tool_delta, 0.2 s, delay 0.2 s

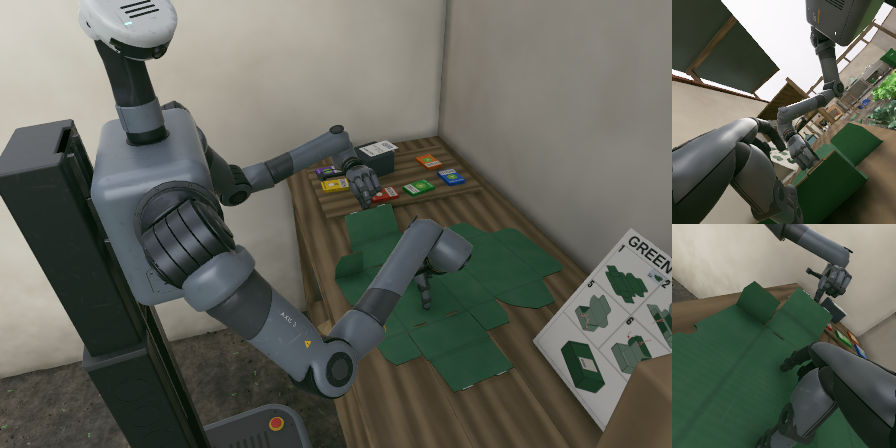R 145 777 824, 0 100 3, -29 -3 96, 63, tips 18 -10 122, 28 95 126, 6 44 75, -13 40 66. L 51 682 1054, 34 67 -66, -17 74 66, 31, tips 18 -15 109, 27 -80 112, 6 -43 75, -13 -41 67. Base. Camera 1613, -4 57 82, 100 6 0

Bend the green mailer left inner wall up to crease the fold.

R500499509500500500497t500502500i500498500m500500500r500500500 L496435517507501499501t500500501i500500500m500500500r500500500 B500500500
